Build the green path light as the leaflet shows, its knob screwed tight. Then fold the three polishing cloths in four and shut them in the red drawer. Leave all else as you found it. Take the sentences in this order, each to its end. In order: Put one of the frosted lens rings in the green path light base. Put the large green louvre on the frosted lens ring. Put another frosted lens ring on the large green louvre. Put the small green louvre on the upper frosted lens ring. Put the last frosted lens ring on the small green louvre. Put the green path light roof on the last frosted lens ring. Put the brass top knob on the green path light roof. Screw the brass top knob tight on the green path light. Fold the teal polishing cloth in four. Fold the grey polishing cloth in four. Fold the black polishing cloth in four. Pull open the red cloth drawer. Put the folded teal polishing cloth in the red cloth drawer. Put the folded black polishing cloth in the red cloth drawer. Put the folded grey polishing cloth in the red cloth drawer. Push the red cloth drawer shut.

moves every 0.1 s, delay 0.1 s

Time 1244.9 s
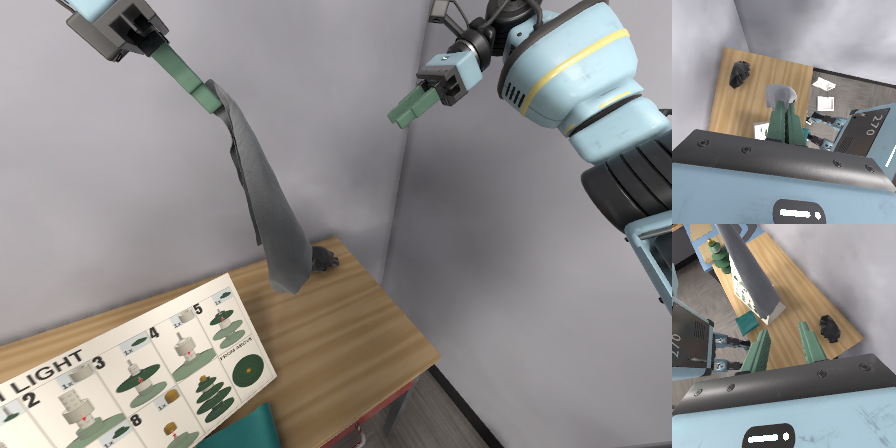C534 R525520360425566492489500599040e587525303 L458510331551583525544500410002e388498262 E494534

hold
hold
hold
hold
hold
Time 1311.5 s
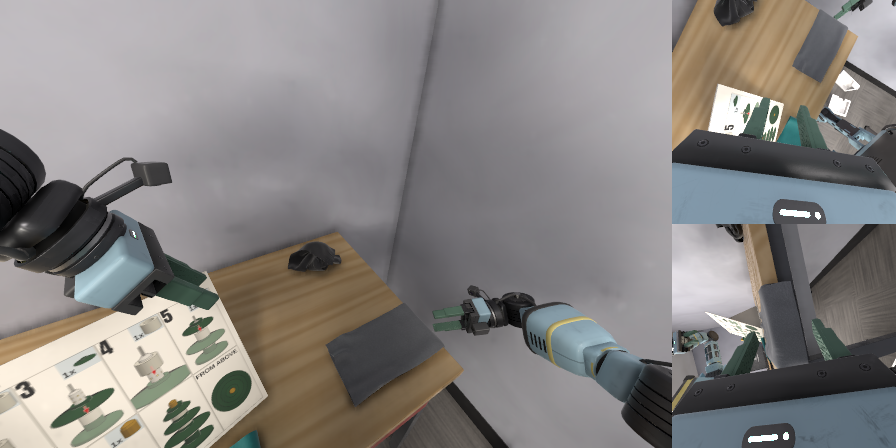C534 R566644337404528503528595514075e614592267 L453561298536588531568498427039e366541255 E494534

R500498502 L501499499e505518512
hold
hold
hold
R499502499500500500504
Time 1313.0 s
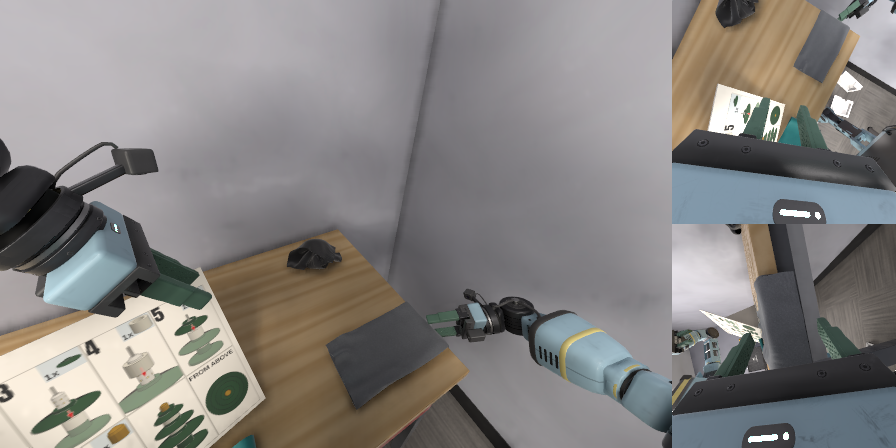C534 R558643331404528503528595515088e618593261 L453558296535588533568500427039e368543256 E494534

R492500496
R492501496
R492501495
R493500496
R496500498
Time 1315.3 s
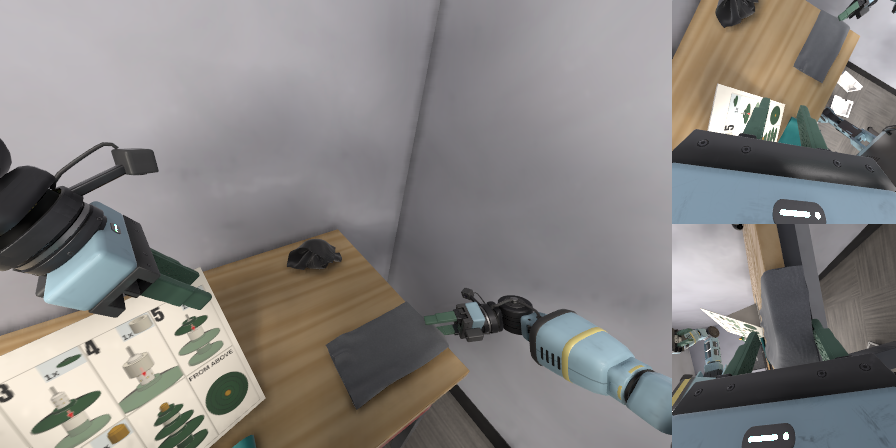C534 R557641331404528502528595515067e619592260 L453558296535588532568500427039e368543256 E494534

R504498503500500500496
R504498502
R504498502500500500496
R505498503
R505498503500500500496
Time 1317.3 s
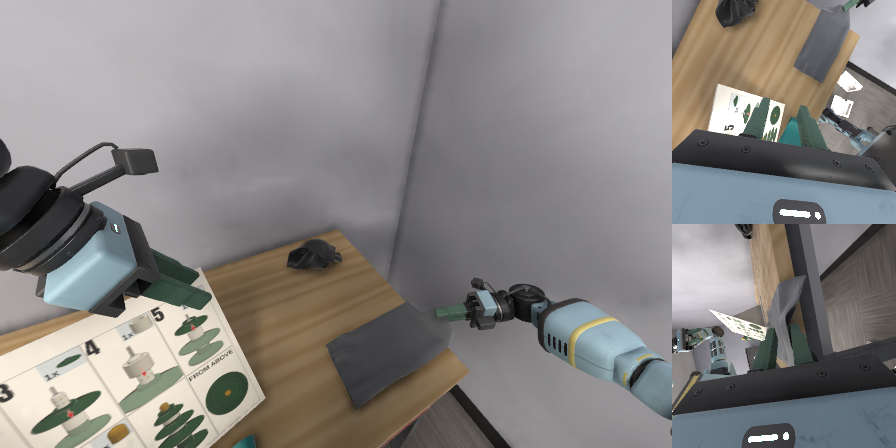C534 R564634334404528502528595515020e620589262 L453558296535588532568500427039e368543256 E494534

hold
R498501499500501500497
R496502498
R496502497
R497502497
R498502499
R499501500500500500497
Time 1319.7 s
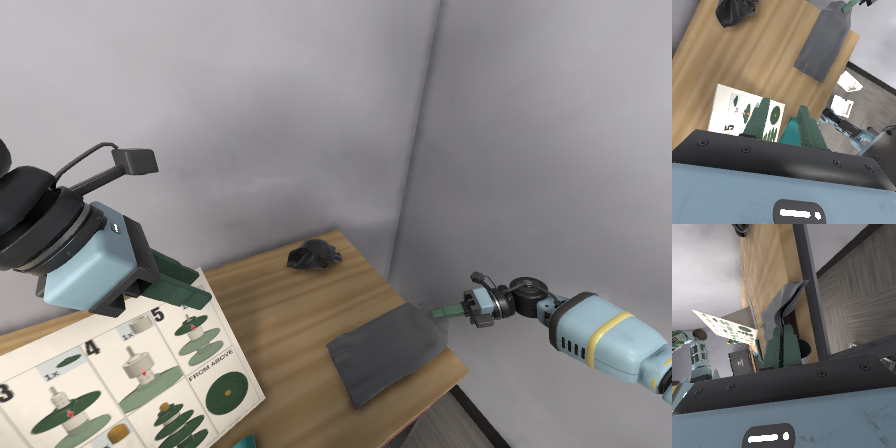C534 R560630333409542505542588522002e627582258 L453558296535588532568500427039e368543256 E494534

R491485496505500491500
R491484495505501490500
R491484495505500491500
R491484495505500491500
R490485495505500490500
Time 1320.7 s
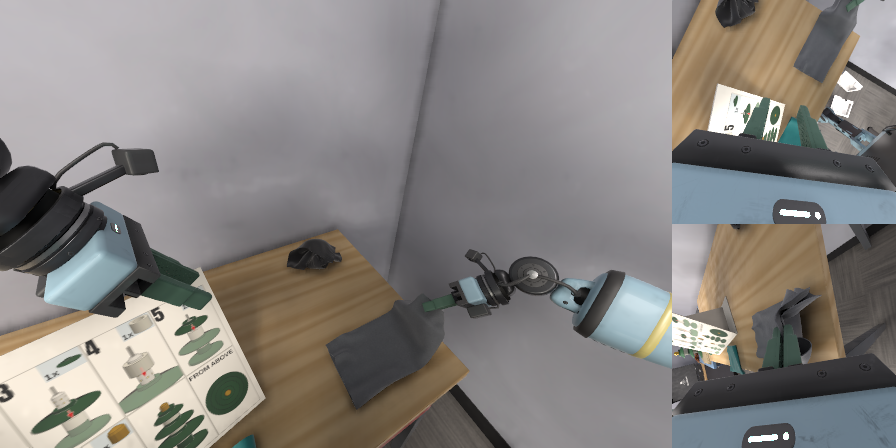C534 R549616327429568516569563537002e633568256 L453558296535588532568500427039e368543256 E494534

R489491494505500492500
R489491494505500491500
R488492494505500491500
R486494492505500490500
R484496491505499489500
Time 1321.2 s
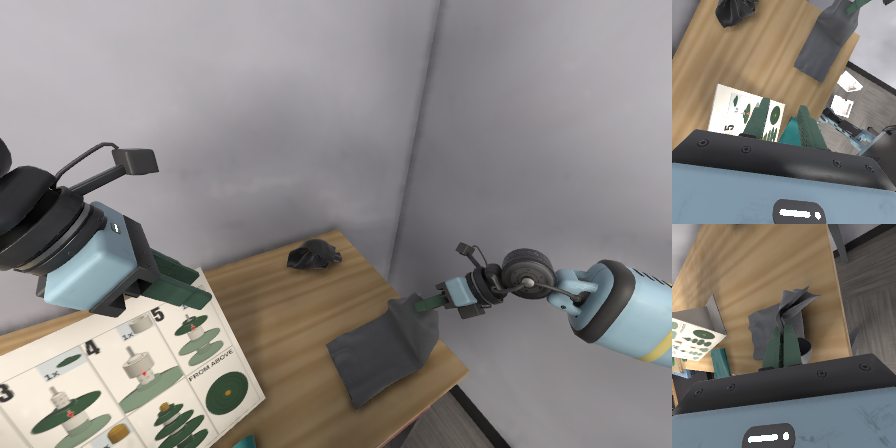C534 R543611324441577523578547542002e632567259 L453558296535588532568500427039e368543256 E494534

R483496491506500488500
R483495491506500488500e489499518
R484495491506500488500
R484496492506500488500
R483500491506500489500
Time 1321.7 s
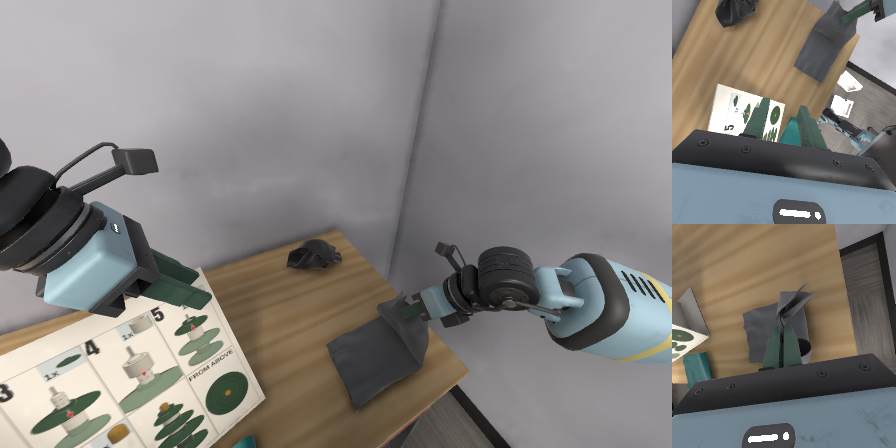C534 R534609319459585532586524546002e625567269 L453558296535588532568500427039e368543256 E494534

R483504491506500489500
R483505491506500488500
R483505491506500488500
R483505491506500488500
R483505491507500488500
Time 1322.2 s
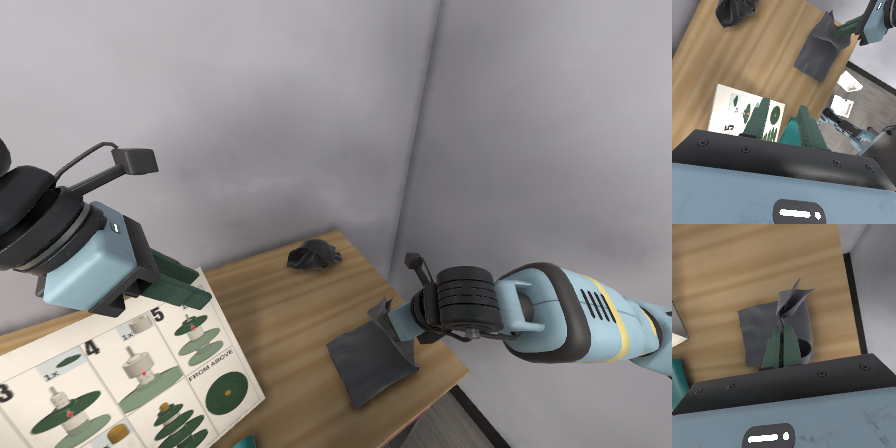C534 R525611314478588542588500547002e611572282 L453558296535588532568500427039e368543256 E494534

R485507492506500489500
R486510492505500490500
R487512493505500491500e470505514
R487512493506500490500e470499515
R486511493506500490500e467494517
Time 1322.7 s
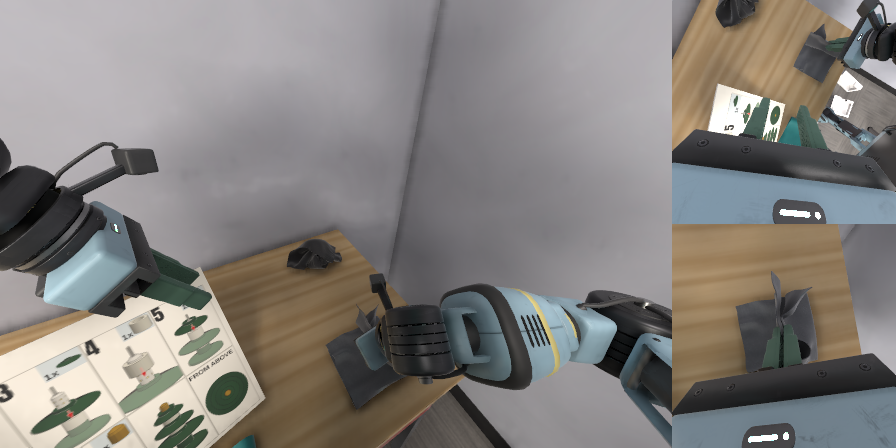C534 R517616310495585552586477546002e594575291 L453558296535588532568500427039e368543256 E494534

R486511493505500491500e467492516
R489511494504500492500e471491513
R492511495503500494500e475490510
R493512496502500494500e477490509
R493512496502500494500e475491508
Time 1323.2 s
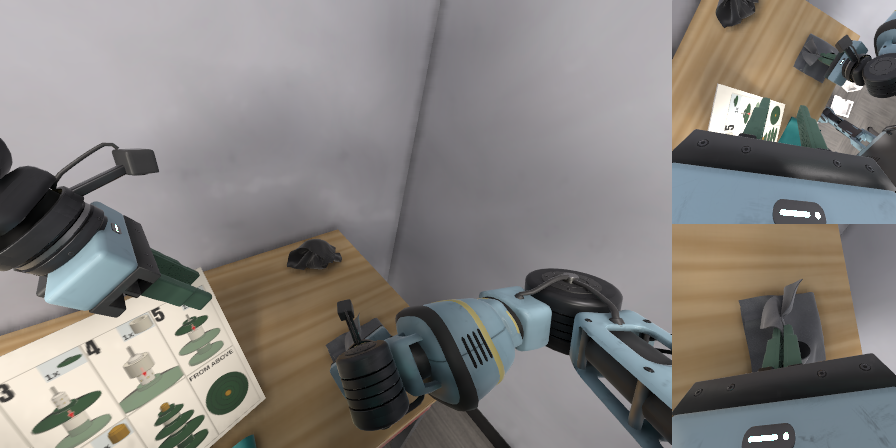C534 R511622307507581559581461543002e579570298 L453558296535588532568500427039e368543256 E494534

R492511496503500494500e474491507
R493511496503500495500e475492505
R496506498502500497500e485494503
R499502499
hold
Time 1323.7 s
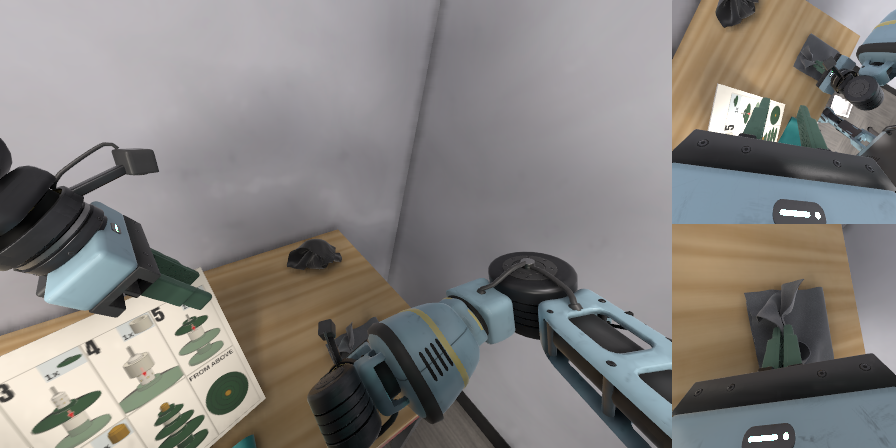C534 R508627305514577562577452541002e569567300 L453558296535588532568500427039e368543256 E494534

hold
hold
R500500501498500504500e507492501
R501500501495500509500e516485501
R502499501494500511500
R502500501494500511500
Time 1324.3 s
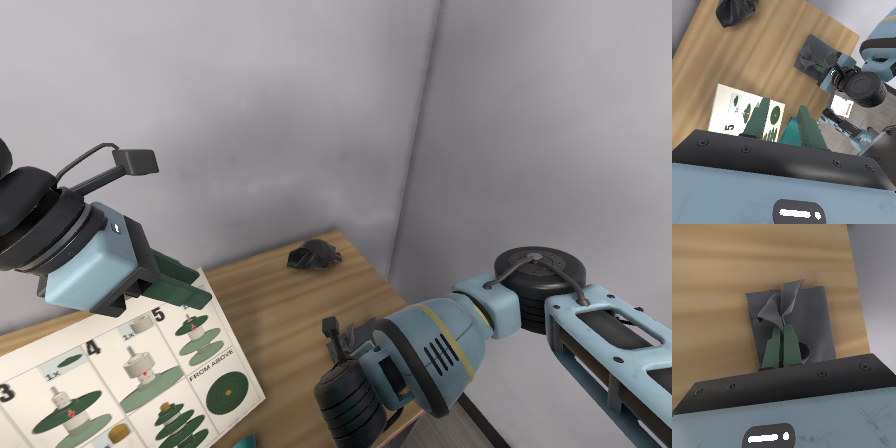C534 R508627305507581559581461543002e575563300 L453558296535588532568500427039e368543256 E494534

R501500500494500511500
R501500501494500510500
R501499501494500510500
R502499501494499511500
R502499501494500511500e525498492
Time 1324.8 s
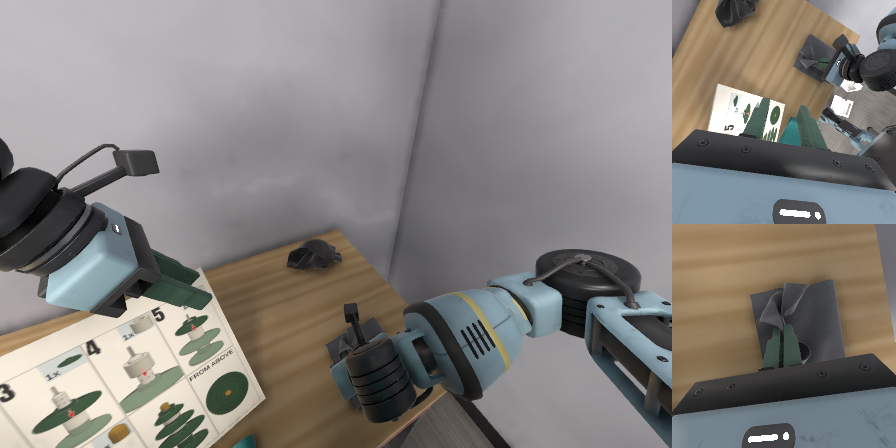C534 R508627306491587549587483547002e589564296 L453559296535588532568500427039e368543256 E494534

R501499500494500511500
R501499500495500511500e524506488
R501499501495500511500
R501499501494500511500
R501499501494500510500
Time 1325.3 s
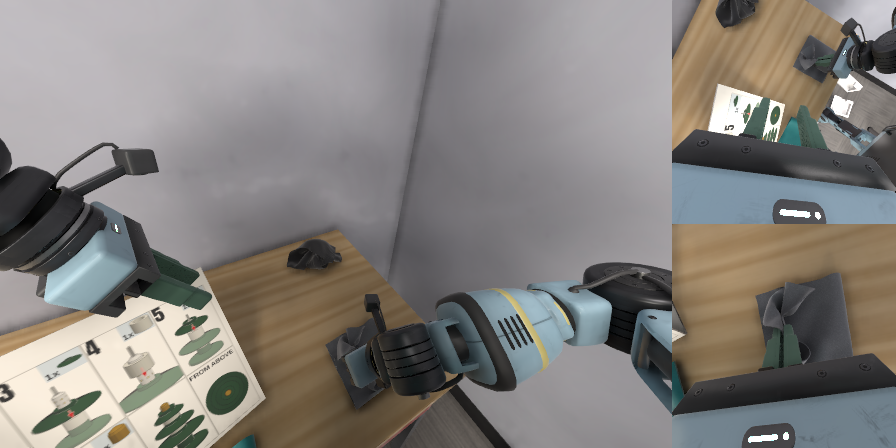C534 R509626306473588540588506547002e601565290 L453558296535588533568500427039e368543256 E494534

R501500500497500506500
hold
hold
hold
hold
hold
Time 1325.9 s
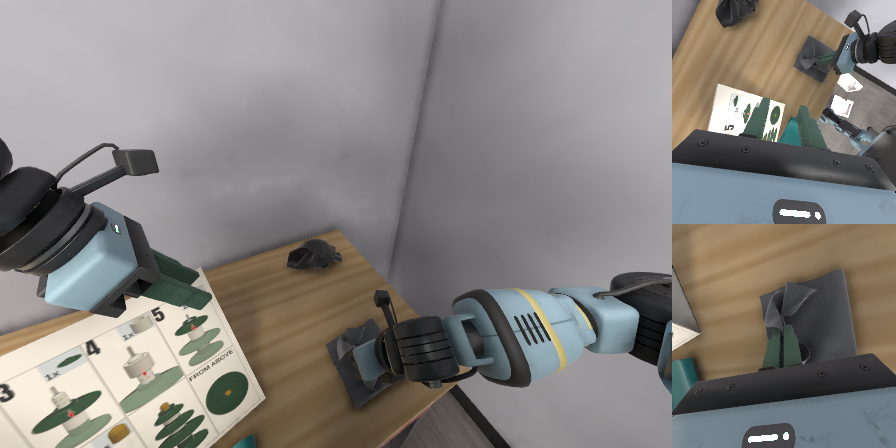C534 R509626306466587536587514547002e604566289 L453558296535588532568500427039e368543256 E494534

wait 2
R506497503497499505500
R511493506494499510500
R514492507493500512500
R513492506493500512500
R513491506493499512500
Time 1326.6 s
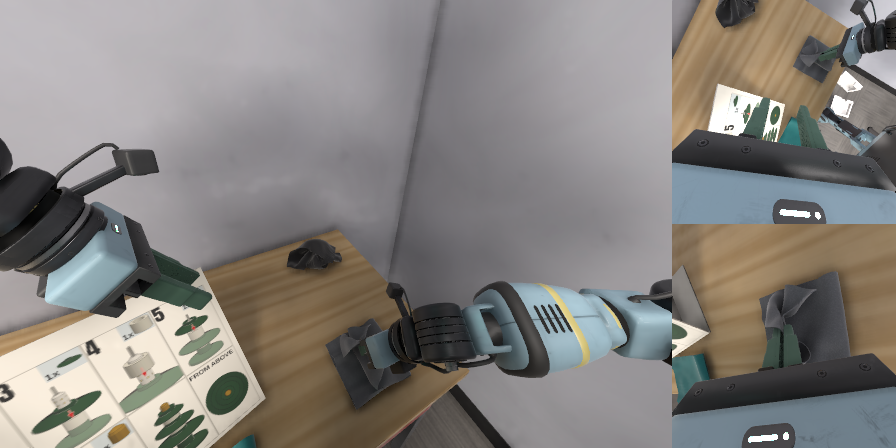C534 R514623308454584529584530545002e616563281 L453558296535588533568500427039e368543256 E494534

R513492507493499512500
R513494507494500512500
R513495507494500512500
R514496507494500512500
R514497508493500512500
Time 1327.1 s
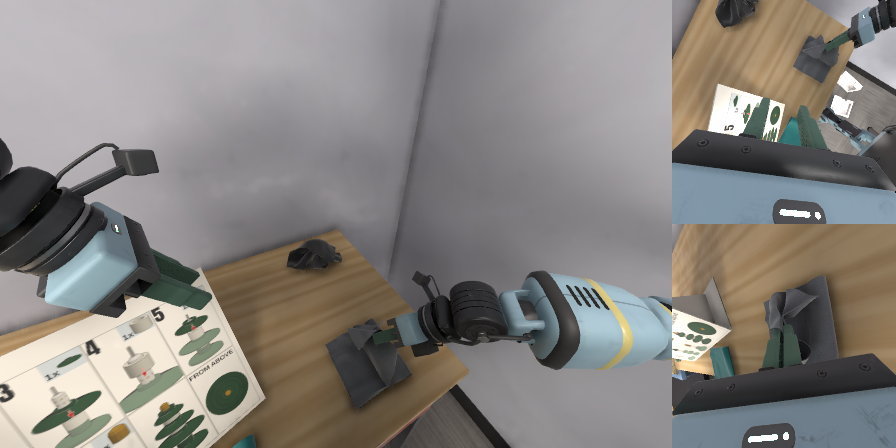C534 R521619312436575519574553541002e626560270 L453558296535588532568500427039e368543256 E494534

R514497508493500512500
R514497507494500511500
R514497507494500511500
R512496507494500511500
R507497504496500507500
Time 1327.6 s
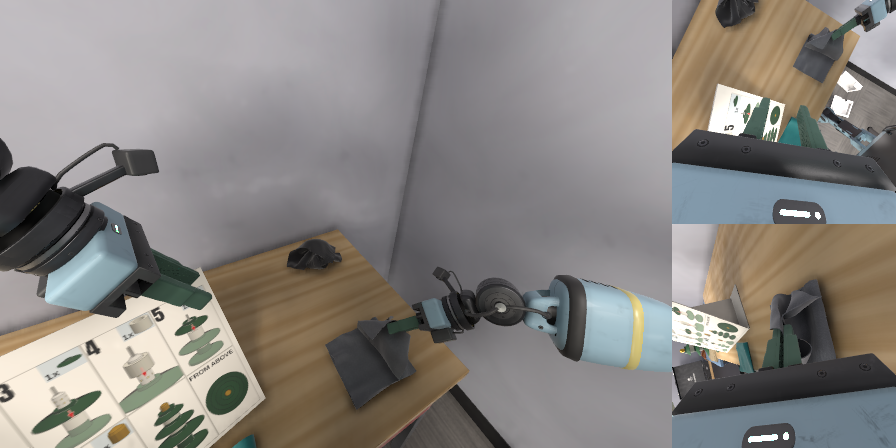C534 R529618316422561511561572533002e630563263 L453558296535588532568500427039e368543256 E494534

R502499501
hold
hold
hold
hold
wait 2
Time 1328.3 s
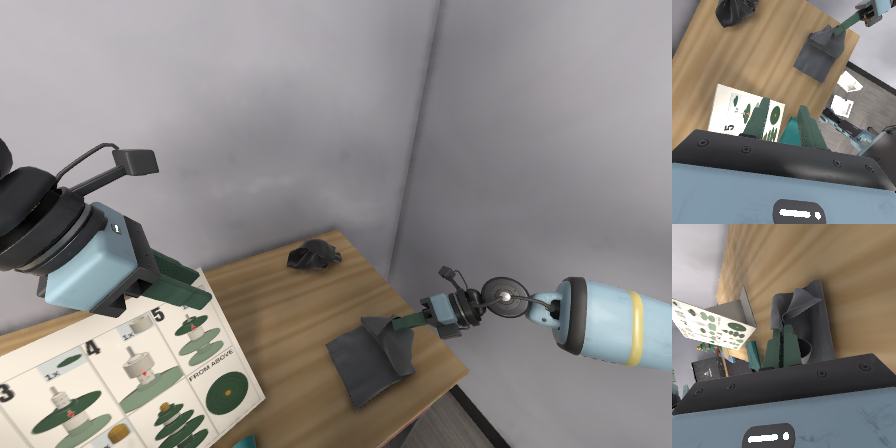C534 R530617317419558510558575531002e631563263 L453558296535588532568500427039e368543256 E494534

L513509500501499498496
L526517500503498497491
L530521500503498497500
L530521500503498497496
L530521500503498497500
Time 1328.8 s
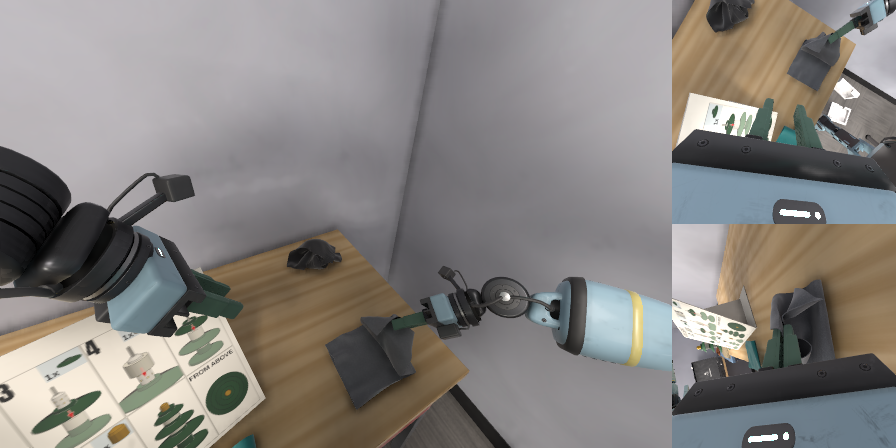C534 R530617317419558510558575531002e631563263 L465567296538585537570500429026e373547263 E494534

L530520500504498496495
L530520500504498496500
R500500500500500501500 L530520500503498497495
L530520500503498497500
L530520500503498497495e525513518
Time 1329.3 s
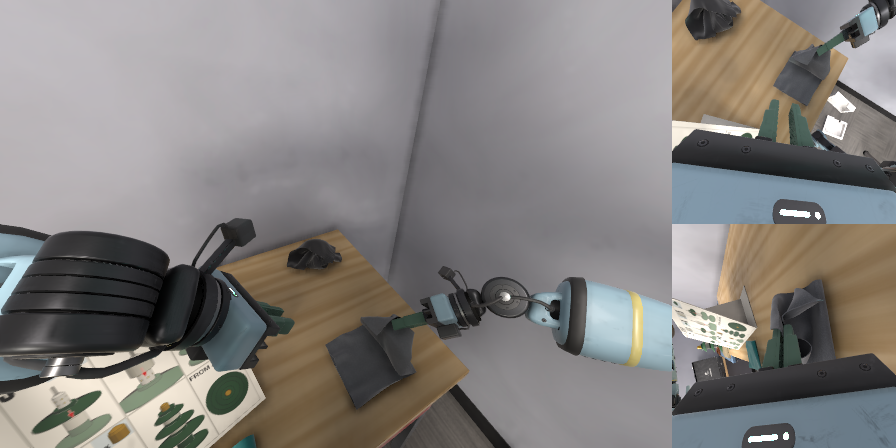C534 R530617317419558510557576531002e631564263 L482578296541580544573500432016e385554274 E494534

L529520500503498497500e525513516
L529521501503497497500e526517515
L527523503504497497500e525520512
L524526505504497497500e523522508
L524529507503496497500
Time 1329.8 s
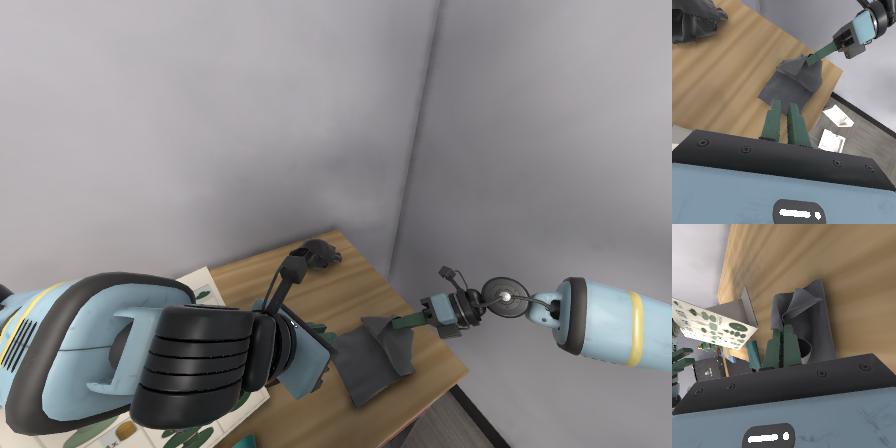C534 R530617317419557510557576531002e630564264 L496589298542575551576501436011e398562282 E494534

R499501502 L498499503500500500496
hold
hold
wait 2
L499501502500500500500
Le499493501
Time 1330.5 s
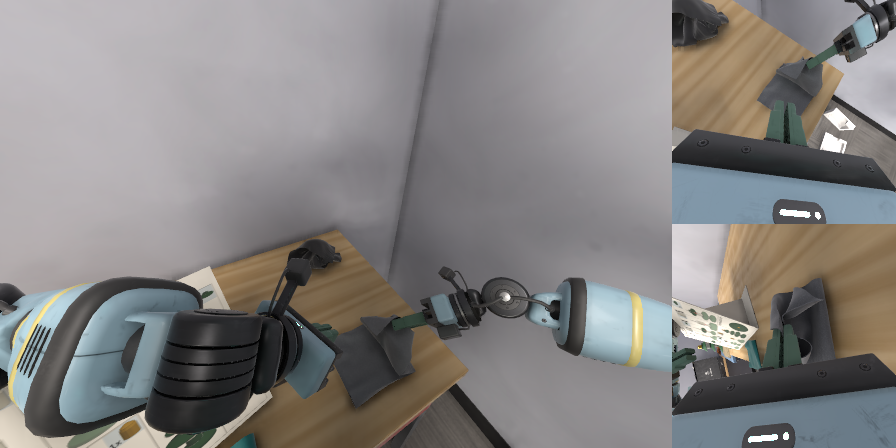C534 R530617317419557510557576531002e630564264 L496588298542574552577502436004e397562282 E494534

Le498489501
L499500502e498487501
hold
hold
hold
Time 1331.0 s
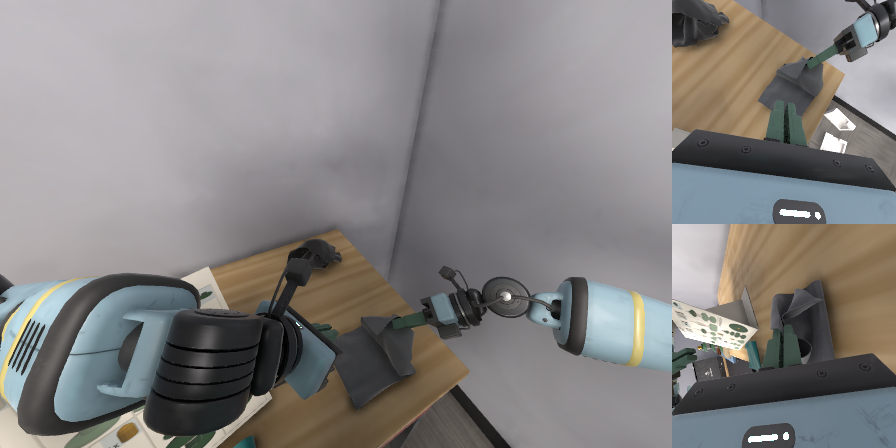C534 R530617317419558510557576531002e631563263 L496588298542574552577502436004e397557281 E494534

hold
L500500500
Le499490501
Le498476501
Le498467500
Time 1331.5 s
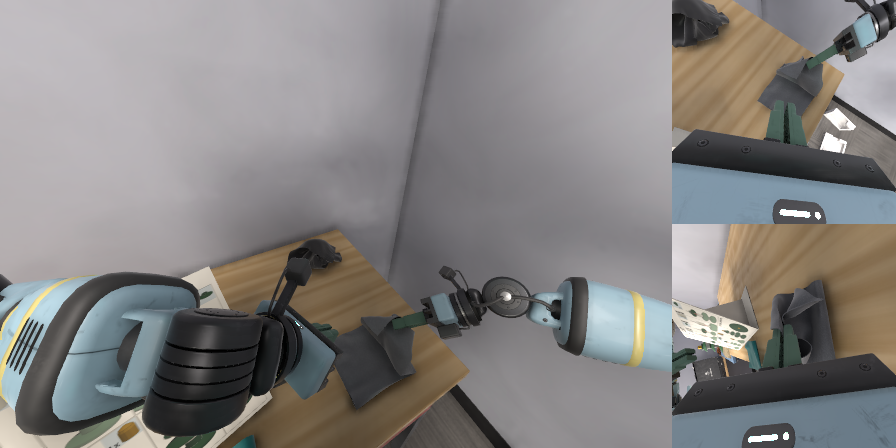C534 R530617317419558510557576531002e631563263 L496588298542574552577502436004e397552282 E494534

Le499464500
Le501464499
Le503465498
L500500500e505462496
Le506466496
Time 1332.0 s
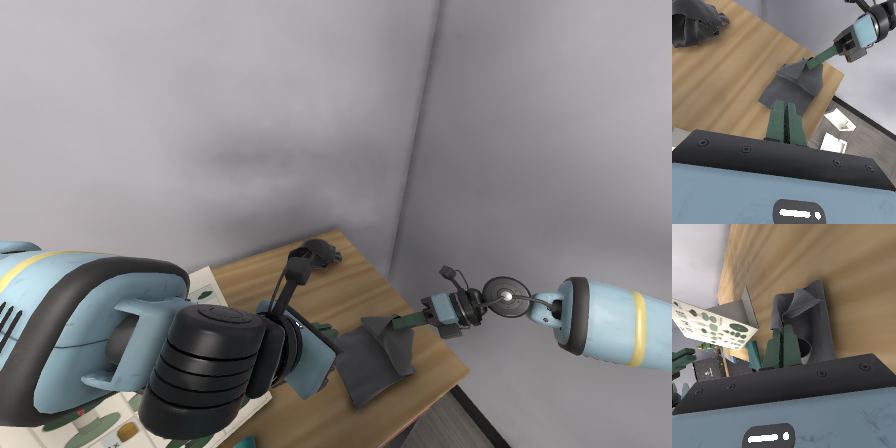C534 R530616317419558510557576531002e631563263 L496588298542574552577502436004e398532281 E494534

Le507466495
Le511467494
Le512463492
Le513467492
Le513468491
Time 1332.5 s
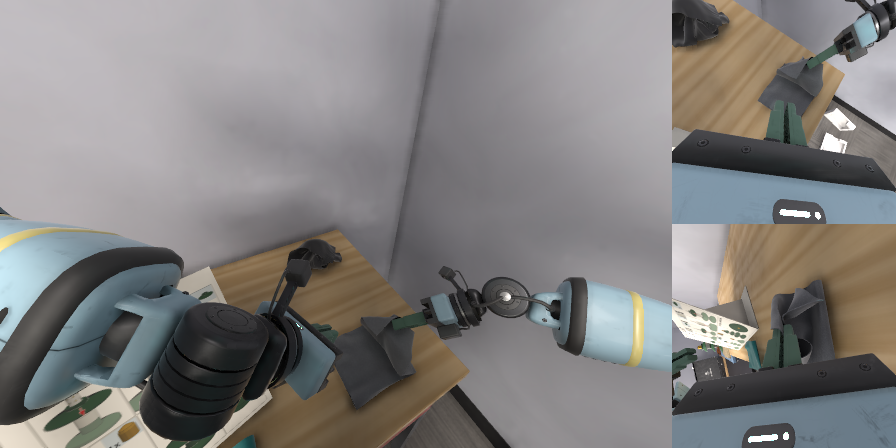C534 R530617317419558510557576531002e631563263 L496588298542574552576502435004e403514277 E494534

L499500500
hold
hold
hold
hold
